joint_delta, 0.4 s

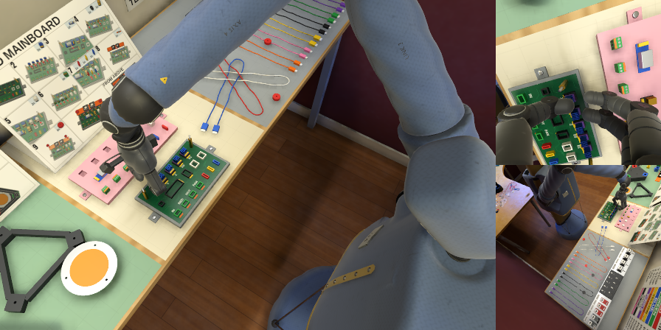R joints 140 3 -130 105 -42 40 -152, 680 102 781, -2 0 -100, 96 -29 -1, 13, tips 0 -18 157, 15 18 160, -15 17 160. Torso joints 320. Base. Camera 233 352 1618, 27 -44 -85, -83 -56 3

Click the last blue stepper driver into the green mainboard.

R491498499504502489504503t500498502i500501499m500500500 B500500500
